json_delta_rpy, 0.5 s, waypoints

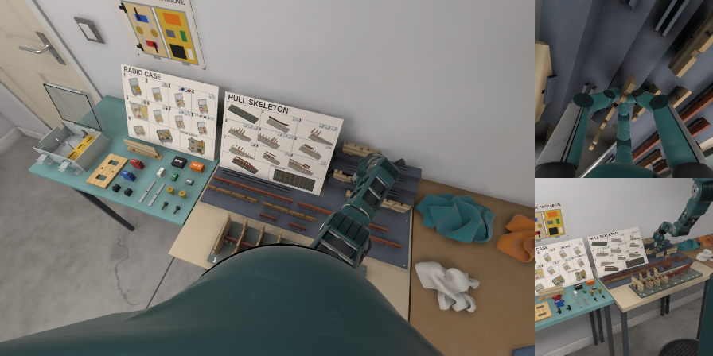R 615 -256 868, 16 -3 -99, -97 18 -16, 2, tips 0 -14 153, 6 3 150, -7 4 151. Base. Camera 97 11 1642, 52 9 -85, 16 -99 0

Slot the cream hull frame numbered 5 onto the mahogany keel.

{"arm": {"position": {"x": 1.2, "y": 0.1, "z": 10.0}, "rotation": {"roll": 0.0, "pitch": -0.2, "yaw": 0.0}, "grip": 0.02, "thumb": {"thumb_x": 0.0, "thumb_y": 20.1, "thumb_z": -11.0}, "index": {"index_x": -15.6, "index_y": -9.8, "index_z": -11.4}, "middle": {"middle_x": 16.0, "middle_y": -10.0, "middle_z": -12.0}}}
